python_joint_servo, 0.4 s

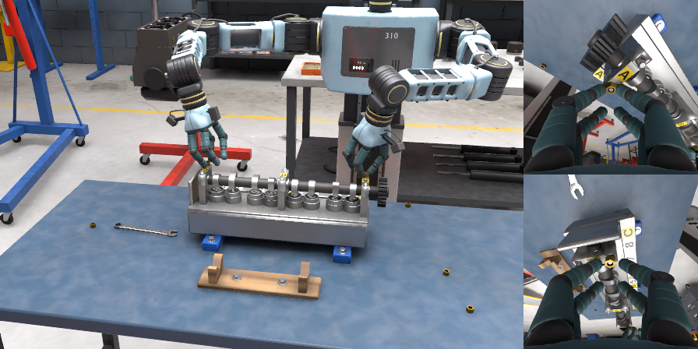R joints 98 69 -101 82 109 -79 -157, 513 -377 990, 6 29 -95, -98 20 0, 21, tips 18 -19 131, 19 18 131, -19 19 131, -19 -18 131. L joints 82 10 -79 67 -84 93 9, 494 -20 986, -22 -20 -95, 68 -73 0, 11, tips 18 13 132, 19 -13 131, -19 -13 131, -19 12 131. Torso joints 719. Base. Camera 1728 -15 1516, -89 -18 -41, -19 98 -1
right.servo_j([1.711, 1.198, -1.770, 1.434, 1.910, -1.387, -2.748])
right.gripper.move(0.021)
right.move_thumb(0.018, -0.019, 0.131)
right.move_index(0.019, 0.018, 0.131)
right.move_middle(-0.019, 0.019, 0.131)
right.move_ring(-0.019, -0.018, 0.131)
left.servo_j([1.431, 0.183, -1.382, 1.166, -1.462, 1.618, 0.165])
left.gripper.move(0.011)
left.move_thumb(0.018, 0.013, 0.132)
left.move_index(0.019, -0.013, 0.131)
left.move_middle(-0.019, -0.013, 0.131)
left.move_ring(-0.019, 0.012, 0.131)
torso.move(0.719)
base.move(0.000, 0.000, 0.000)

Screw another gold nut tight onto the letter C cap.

right.servo_j([1.711, 1.198, -1.770, 1.435, 1.909, -1.387, -2.747])
right.move_ring(-0.019, -0.019, 0.131)
left.servo_j([1.425, 0.200, -1.378, 1.190, -1.465, 1.599, 0.214])
left.gripper.move(0.000)
left.move_thumb(0.019, -0.016, 0.114)
left.move_index(0.019, 0.026, 0.102)
left.move_middle(-0.019, 0.025, 0.103)
left.move_ring(-0.019, -0.026, 0.103)
